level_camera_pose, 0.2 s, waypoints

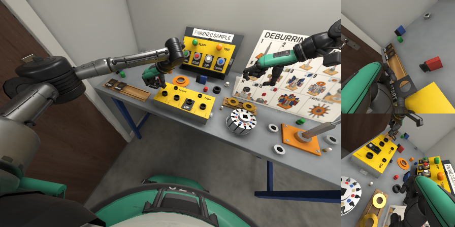R 344 321 373, -1 100 0, -87 -1 49, 32, tips 16 15 109, 16 79 109, 6 44 74, -10 41 65, -22 39 59. L -80 380 429, -1 100 1, 90 2 -43, 24, tips 17 -20 106, 16 -74 108, 6 -44 64, -10 -41 57, -22 -41 52. Base. Head 9 49. Camera 464, -1 82 57, 100 2 0
R586580343499600500413499549032t500500500i500500500m500500500r500500500l500500500 L480595357499600501590502457024t500500500i500500500m500500500r500500500l500500500 B500500500 E500500

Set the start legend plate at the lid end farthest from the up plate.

L490597346500600500590500457009t500494498i500505498m500499498r499499499l500499499
